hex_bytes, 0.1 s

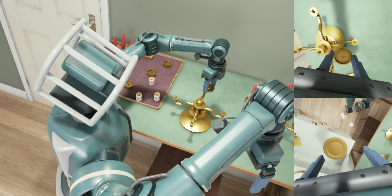R 247 568 356, 0 100 0, -20 0 98, 110. L 316 869 938, -2 100 0, 71 1 71, 49. Base. Camera 1040, 3 71 70, 100 -4 0

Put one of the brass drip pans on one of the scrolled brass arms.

8008008008008008000006EA7C67B87F580483198D800800800
